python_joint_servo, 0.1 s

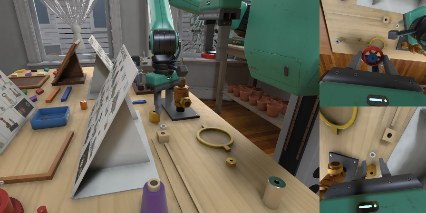R joints 109 15 -121 108 -76 61 141, 475 -18 76, -1 0 -100, 85 53 -1, 35. L joints 114 39 -92 126 114 -90 87, 382 118 271, -1 0 -100, 0 -100 0, 59. Torso joints 530. Base. Camera 607 578 344, -18 -90 -40, -98 20 0
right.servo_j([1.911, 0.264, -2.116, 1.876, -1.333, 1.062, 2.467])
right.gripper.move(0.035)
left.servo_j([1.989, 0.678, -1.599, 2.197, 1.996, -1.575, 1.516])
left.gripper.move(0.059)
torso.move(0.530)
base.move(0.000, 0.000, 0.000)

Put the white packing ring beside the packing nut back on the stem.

right.servo_j([1.856, 0.245, -2.153, 1.860, -1.395, 1.018, 2.492])
left.gripper.move(0.049)
